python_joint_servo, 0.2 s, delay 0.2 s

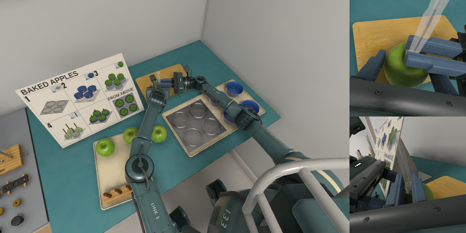R joints 67 16 -51 32 -32 52 -96, 729 -88 105, 49 87 5, 87 -49 0, 14. L joints 90 -3 -104 41 -98 28 23, 731 -86 66, 70 -44 -57, -54 -84 -1, 77. Torso joints 250. Base. Camera 195 177 774, 42 -29 -86, -54 -84 2
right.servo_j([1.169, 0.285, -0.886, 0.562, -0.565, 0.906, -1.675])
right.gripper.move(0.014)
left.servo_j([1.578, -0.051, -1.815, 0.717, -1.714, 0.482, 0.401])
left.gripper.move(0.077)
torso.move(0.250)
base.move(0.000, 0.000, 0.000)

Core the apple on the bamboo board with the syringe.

right.servo_j([1.198, 0.325, -0.940, 0.634, -0.614, 0.861, -1.555])
right.gripper.move(0.029)
left.servo_j([1.583, -0.047, -1.809, 0.722, -1.703, 0.493, 0.394])
left.gripper.move(0.067)
torso.move(0.249)
